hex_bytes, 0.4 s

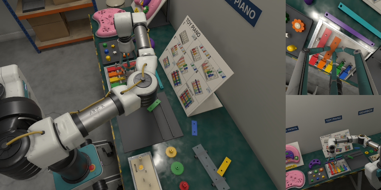R -112 756 725, -1 100 3, 28 4 -96, 13, tips 0 -18 199, 7 8 197, -7 8 198. Base. Camera 812, -4 82 58, 100 5 0

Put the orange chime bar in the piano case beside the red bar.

80380585C825808807FFF800800800800800800800800800800800800
